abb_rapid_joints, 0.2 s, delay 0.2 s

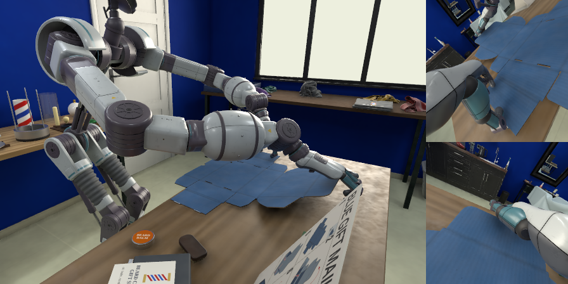R joints 90 33 -72 70 29 -53 72, 993 -209 24, 23 12 -97, 93 -32 18, 0, tips 83 118 98, 34 101 129, 7 105 138. L joints 92 49 -82 98 68 -40 6, 760 139 7, 5 -4 -100, -70 71 -6, 42, tips 23 -13 134, 23 -96 140, 9 -55 93. Torso joints 439. Base. Camera 853 -1024 461, -27 90 -33, 96 29 1
T_ROB_R: MoveAbsJ [90.4,32.5,-71.8,69.9,29.0,-53.0,71.7], vmax, fine, tool0;
T_ROB_R: g_MoveTo 0.0;
T_ROB_R: Set_thumb [83.1,117.7,98.2];
T_ROB_R: Set_index [33.5,101.0,129.3];
T_ROB_R: Set_middle [6.8,105.1,137.5];
T_ROB_L: MoveAbsJ [91.7,49.5,-82.4,98.5,68.1,-40.4,5.6], vmax, fine, tool0;
T_ROB_L: g_MoveTo 41.6;
T_ROB_L: Set_thumb [22.5,-13.4,134.5];
T_ROB_L: Set_index [23.3,-96.3,140.2];
T_ROB_L: Set_middle [8.6,-54.6,93.0];
Set_torso [439.4];
Set_base [0.0,0.0,0.0];

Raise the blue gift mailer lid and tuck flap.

T_ROB_R: MoveAbsJ [88.9,34.5,-71.2,76.2,27.1,-56.4,74.2], vmax, fine, tool0;
T_ROB_R: Set_thumb [82.9,118.3,98.0];
T_ROB_R: Set_middle [6.8,104.6,137.3];
T_ROB_L: MoveAbsJ [91.1,48.4,-83.3,96.6,67.9,-40.8,5.2], vmax, fine, tool0;
T_ROB_L: g_MoveTo 54.3;
T_ROB_L: Set_thumb [23.4,-8.6,136.4];
T_ROB_L: Set_index [21.3,-111.3,144.2];
T_ROB_L: Set_middle [8.7,-54.6,93.1];
Set_torso [438.4];
Set_base [0.0,-0.1,0.0];
